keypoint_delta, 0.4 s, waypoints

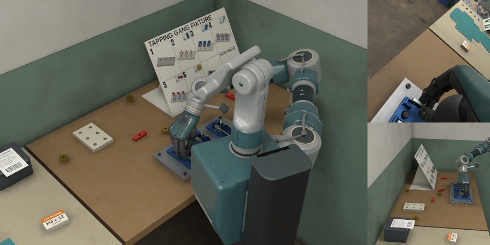R 0 1094 1213, -1 100 -7, -65 -6 -76, 1, tips 16 39 124, 24 55 125, 8 53 126, -10 43 56, -22 42 51. Base. Camera 1159, 0 62 78, 100 0 0

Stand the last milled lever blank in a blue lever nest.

R499514500497500497503501504t501520492i498492497m497490495r500500500l501499500 B500500500
